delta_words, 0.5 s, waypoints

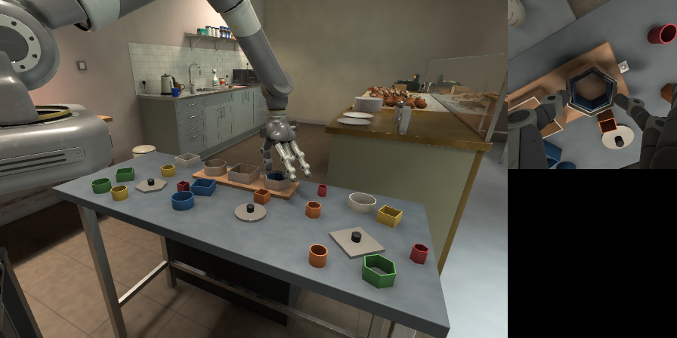R 83 342 844, 4 100 -5, 55 -6 -83, 71, tips 0 -48 176, 30 120 161, 0 46 178, -30 119 161. Base. Camera 1271, 0 38 93, 100 0 0

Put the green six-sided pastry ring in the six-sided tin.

R right 4 up 17 near 10 ccw 1 open 1t500500500i500504496m500500500r500506495 B500500500
